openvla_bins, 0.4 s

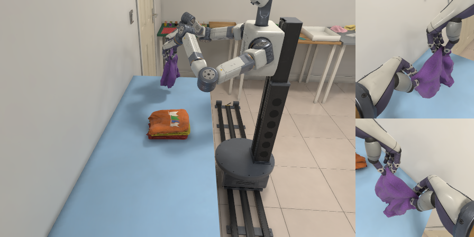R -39 -438 1655, -5 93 37, -96 6 -28, 4, tips 16 40 123, 21 59 126, 4 59 125, -13 53 122, -28 56 109. L -44 -370 1553, -1 71 70, 91 30 -29, 4, tips 15 -40 123, 21 -59 126, 4 -59 125, -12 -53 122, -27 -55 109. Base. Camera 816, 1 -84 -55

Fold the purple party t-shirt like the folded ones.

128 126 127 129 130 128 0 128 128 128 128 128 128 128 128 128 128 128 128 128 128 128 128 126 127 128 126 127 0 128 128 128 128 128 128 128 128 128 128 128 128 128 128 128 128 128 128
